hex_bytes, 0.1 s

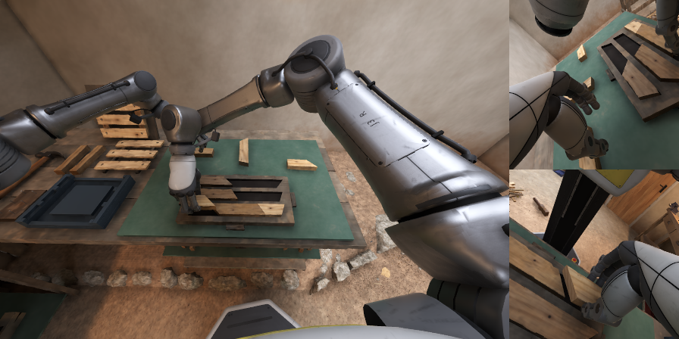R -175 438 298, 0 100 3, 0 3 -100, 34, tips 14 25 134, 26 75 135, 6 75 135, -11 46 60. L -237 410 516, 0 100 0, -100 0 -3, 51, tips 13 -17 134, 25 -84 135, 7 -84 136, -11 -43 71. Base. Head -9 45. Camera 524, 0 71 70, 100 0 0

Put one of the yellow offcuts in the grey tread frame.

8038098488797D3817D0B8008007F3800800800800800800800800800800800800800800800819800800800800800800800800800800800800800800800800800
